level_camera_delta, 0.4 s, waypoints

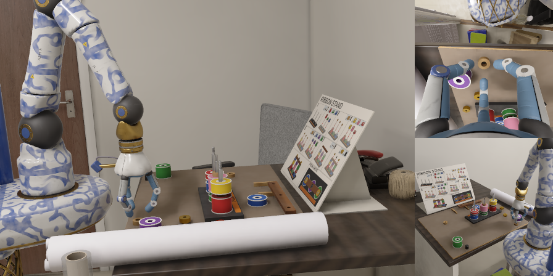R -202 396 1113, 0 100 0, 43 0 90, 41, tips 0 -29 147, 25 15 146, -25 14 147. Base. Camera 449, -1 20 98, 100 5 0

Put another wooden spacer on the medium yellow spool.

R500516500500500500499t500500500i500500500m500500500 B500500500
